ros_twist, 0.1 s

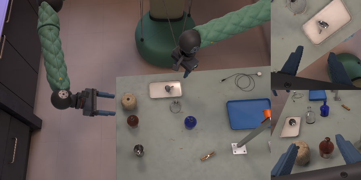R 985 -210 967, -9 89 -44, 97 18 17, 76. L 805 79 957, 7 -9 -99, -69 -72 2, 50. Camera 1368 11 1998, -40 -11 -91, -8 99 -9

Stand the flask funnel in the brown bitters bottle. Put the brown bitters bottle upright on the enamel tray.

right_twist: {linear: {x: 0.087, y: 0.030, z: -0.140}, angular: {x: 0.42, y: 0.57, z: -0.13}}
right_gripper: {position: 0.076}
left_twist: {linear: {x: 0.029, y: -0.078, z: -0.175}, angular: {x: -0.05, y: -0.03, z: -0.37}}
left_gripper: {position: 0.050}
